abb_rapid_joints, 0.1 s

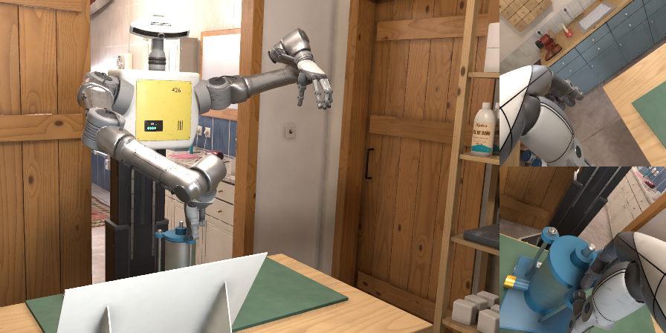R joints 71 32 -82 48 -64 97 45, 614 -141 183, 0 -1 -100, -95 32 0, 7, tips 17 34 122, 18 68 123, 7 47 80, -11 44 71. L joints 69 98 -40 136 86 -79 62, 522 341 553, 0 0 -100, -100 0 0, 104, tips 9 10 133, 25 -112 135, 7 -113 135, -11 -113 131. Torso joints 934. Base. Camera 1878 -829 626, -81 56 -16, 56 83 4
T_ROB_R: MoveAbsJ [70.9,32.5,-82.5,47.9,-63.8,97.0,44.5], vmax, fine, tool0;
T_ROB_R: g_MoveTo 7.2;
T_ROB_R: Set_thumb [17.0,34.0,121.9];
T_ROB_R: Set_index [18.1,67.8,123.4];
T_ROB_R: Set_middle [6.7,47.0,79.8];
T_ROB_R: Set_ring [-10.7,43.7,71.1];
T_ROB_L: MoveAbsJ [68.9,97.5,-40.1,136.5,86.0,-79.0,61.8], vmax, fine, tool0;
T_ROB_L: g_MoveTo 103.7;
T_ROB_L: Set_thumb [8.8,9.9,133.1];
T_ROB_L: Set_index [24.9,-112.5,134.8];
T_ROB_L: Set_middle [6.5,-112.5,135.3];
T_ROB_L: Set_ring [-11.4,-113.2,131.3];
Set_torso [933.5];
Set_base [0.0,0.0,0.0];

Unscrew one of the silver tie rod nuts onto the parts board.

T_ROB_R: MoveAbsJ [65.9,39.6,-77.3,57.0,-59.6,83.2,67.4], vmax, fine, tool0;
T_ROB_R: Set_thumb [17.5,34.5,121.8];
T_ROB_R: Set_index [17.8,67.4,123.2];
T_ROB_R: Set_middle [7.0,47.5,80.3];
T_ROB_R: Set_ring [-10.7,43.7,71.2];
T_ROB_L: MoveAbsJ [68.8,97.5,-40.1,136.5,86.0,-79.0,61.8], vmax, fine, tool0;
